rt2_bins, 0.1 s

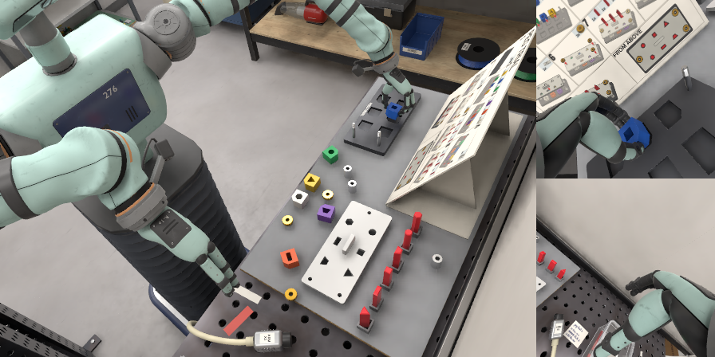R 524 -110 367, 0 0 -100, 100 0 0, 81, tips 13 -10 103, 18 89 104, 3 89 105. L 437 576 62, -9 -11 -99, -99 -10 10, 29, tips 13 -17 104, 17 -59 105, 3 -59 105. Base. Camera 823 -190 866, -51 38 -78, 75 64 -18

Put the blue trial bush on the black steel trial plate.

0 128 128 128 128 128 128 0 128 128 128 128 128 128 128 128 128 129 128 126 132 127 126 209 128 128 128 128 128 128 128 128 128 128 128 128
